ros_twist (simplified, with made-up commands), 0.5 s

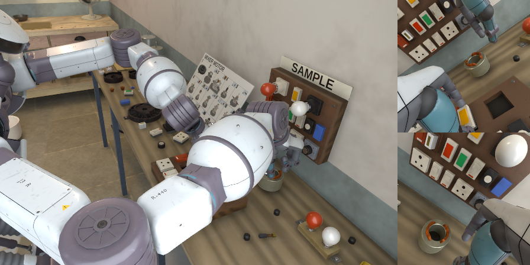R 846 -419 130, 0 1 -100, 100 5 0, 20, tips 22 30 154, 23 86 154, 9 54 93. L 718 -267 73, 2 2 -100, -100 0 -2, 24, tips 21 -27 153, 22 -89 154, 9 -55 79. Camera 314 -902 686, 39 74 -54, 90 -44 4

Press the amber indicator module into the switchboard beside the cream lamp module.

right_twist: {linear: {x: 0.000, y: 0.000, z: 0.000}, angular: {x: 0.00, y: 0.00, z: 0.00}}
right_gripper: {position: 0.019}
right_thumb: {thumb_x: 0.000, thumb_y: 0.000, thumb_z: 0.000}
right_index: {index_x: 0.000, index_y: 0.000, index_z: 0.000}
right_middle: {middle_x: 0.000, middle_y: 0.000, middle_z: 0.000}
left_twist: {linear: {x: -0.001, y: 0.000, z: -0.022}, angular: {x: 0.00, y: 0.00, z: 0.00}}
left_gripper: {position: 0.011}
left_thumb: {thumb_x: -0.001, thumb_y: 0.019, thumb_z: 0.005}
left_index: {index_x: -0.004, index_y: -0.016, index_z: 0.005}
left_middle: {middle_x: 0.000, middle_y: 0.000, middle_z: 0.000}
